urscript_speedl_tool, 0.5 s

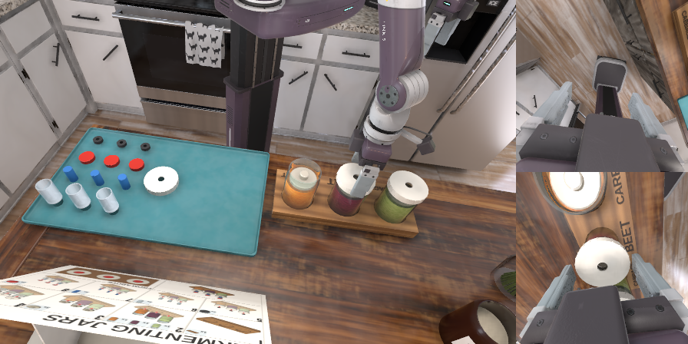R 269 498 428, 1 100 -1, 23 1 97, 94. L 493 341 766, 0 100 0, -77 0 -63, 94. Base. Camera 641, 6 76 64, 100 -8 0

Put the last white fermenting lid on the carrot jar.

speedl(in_tool([0.112, -0.014, -0.044, 0.00, -0.01, -0.28]), a=5) # right
rq_move(0) # right
speedl(in_tool([0.000, 0.000, 0.000, 0.00, 0.00, 0.00]), a=5) # left
rq_move(0) # left
set_base([0.000, 0.000, 0.000])
